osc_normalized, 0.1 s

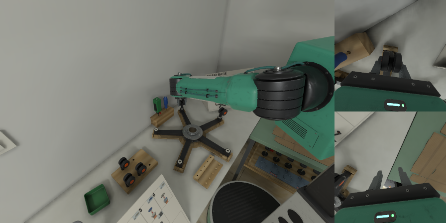R 452 -208 167, 0 0 -100, -45 -89 0, 47. L 732 252 98, -1 0 -100, -8 -100 0, 42. Base. Camera -168 610 852, 74 -19 -65, -30 -95 -5

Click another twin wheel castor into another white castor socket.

[0.000, 0.000, 0.000, 0.000, 0.000, 0.000, 0.14, 0.000, -0.001, -0.011, 0.000, 0.000, 0.000, 0.40, 0.000, 0.000, 0.000]
